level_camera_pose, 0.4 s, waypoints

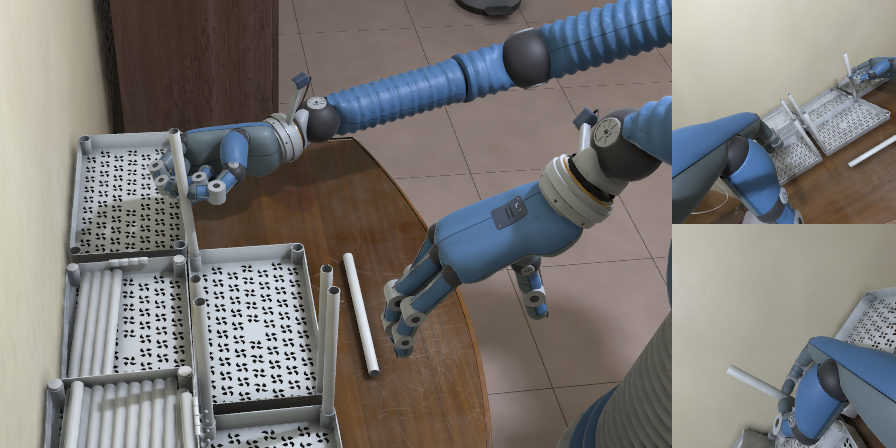R -209 1129 1322, -28 1 -96, -95 14 28, 0, tips 29 56 175, 33 91 177, 11 72 101, -19 68 90. L 205 985 944, 0 100 0, 99 0 15, 154, tips 27 17 196, 37 -167 198, 7 -168 200, -22 -169 194. Camera 1978, 2 67 75, 100 -4 0
R448782581472501404405514528000t500500500i500500500m500500500r500500500 L551746486500600500599500515154t500500500i500500500m500500500r500500500

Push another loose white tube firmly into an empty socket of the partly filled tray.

R450783580472500404404508528000t502514494i503486493r500499500
